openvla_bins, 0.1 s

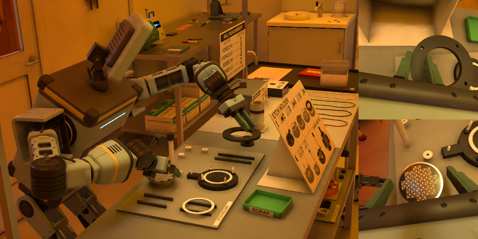R -60 179 1791, 32 35 88, 92 10 -38, 110. L 260 26 1929, 59 79 -19, -62 29 -73, 27. Base. Camera 832, -5 -94 -34

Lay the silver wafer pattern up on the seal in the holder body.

128 130 129 128 128 128 255 128 128 128 128 128 128 50 128 128 128
